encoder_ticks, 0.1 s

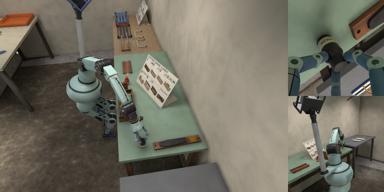R joints 61 54 60 15 30 -10, 359 -686 78, 26 -45 -86, 44 -74 52, 33, tips 0 -24 146, 21 12 147, -21 12 147. Torso joints 226. Base. Camera 295 -1270 1139, 9 68 -73, 99 -14 -1
2740,2667,2729,2219,2394,1940,33,0,-24,146,21,12,147,-21,12,147,226,0,0,2048

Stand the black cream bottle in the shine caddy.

2740,2667,2728,2218,2394,1940,16,0,-20,145,14,8,144,-14,8,144,226,0,0,2048
